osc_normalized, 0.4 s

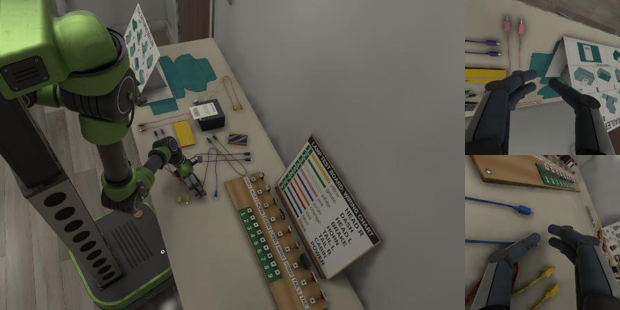R 338 -217 29, 9 -87 -48, -49 -46 74, 12, tips 0 -12 143, 12 17 147, -12 17 146. L 340 257 167, 40 27 -88, 6 95 32, 18, tips 0 18 145, 12 -17 146, -12 -17 146. Base. Camera -51 -798 1252, 40 44 -81, 80 -60 7

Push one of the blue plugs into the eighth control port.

[-0.019, 0.018, 0.032, 0.000, 0.000, 0.000, 0.46, 0.000, -0.033, 0.008, 0.000, 0.000, 0.000, 0.000, 0.000, 0.000, 0.000, 0.000, 0.000, 0.000, 0.000, 0.000, 0.71, 0.000, 0.000, 0.000, 0.000, 0.000, 0.000, 0.000, 0.000, 0.000, 0.000, 0.000, 0.000]
